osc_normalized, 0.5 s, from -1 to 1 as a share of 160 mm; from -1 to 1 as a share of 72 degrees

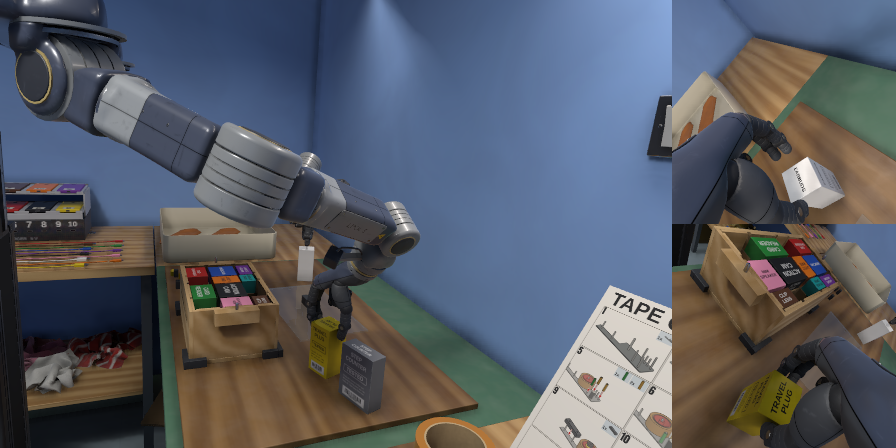R 473 -202 100, 0 1 -100, -36 93 0, 48, tips 15 14 124, 24 77 125, 7 77 126, -10 40 66, -22 39 60. L 590 278 136, 0 0 -100, -33 -94 0, 53, tips 15 -13 125, 23 -80 126, 6 -81 126, -10 -40 66, -22 -39 59. Base. Camera 172 -905 462, 38 90 -22, 92 -38 8

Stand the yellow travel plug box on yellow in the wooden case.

[0.001, -0.003, 0.039, 0.000, 0.000, 0.000, 0.37, 0.005, 0.058, -0.012, -0.004, -0.024, -0.005, -0.003, -0.023, -0.009, 0.000, 0.000, -0.024, 0.003, -0.005, -0.019, 0.000, 0.000, 0.000, 0.000, 0.000, 0.000, -0.10, 0.000, 0.000, 0.000, 0.000, 0.000, 0.000, 0.000, 0.000, 0.000, 0.000, 0.000, 0.000, 0.000, 0.000, 0.000, 0.000, 0.000, 0.000]
